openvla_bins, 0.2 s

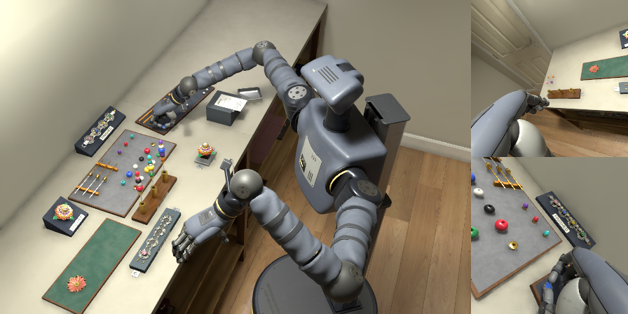R -288 -119 2135, -5 72 69, -100 -1 -6, 3, tips 18 33 106, 18 58 108, 7 43 65, -10 41 58, -22 40 53. L -82 213 1288, -1 72 69, 96 -19 20, 96, tips 15 12 123, 21 -106 124, 4 -106 125, -13 -107 122, -28 -104 102. Base. Camera 1420, 1 -72 -69

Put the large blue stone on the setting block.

132 124 103 128 128 128 0 128 128 128 128 128 128 128 129 128 128 128 128 128 129 127 128 128 128 128 128 128 255 128 128 128 128 128 128 128 128 128 128 128 128 128 128 128 128 128 128
